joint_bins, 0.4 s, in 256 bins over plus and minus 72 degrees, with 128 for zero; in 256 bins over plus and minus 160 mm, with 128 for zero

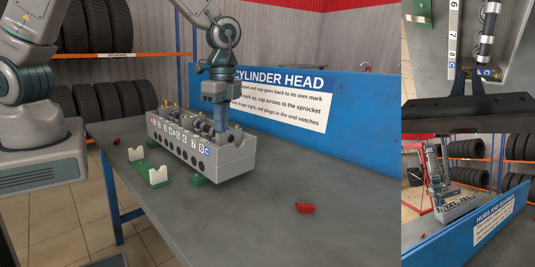R joints 40 30 17 105 -12 46 -127, 506 -222 969, 1 0 -100, 94 35 1, 12. Torso joints 543. Base. Camera 202 -711 1156, 42 84 -34, 89 -45 -1

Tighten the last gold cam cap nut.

113 127 108 128 143 127 204 0 128 128 128 128
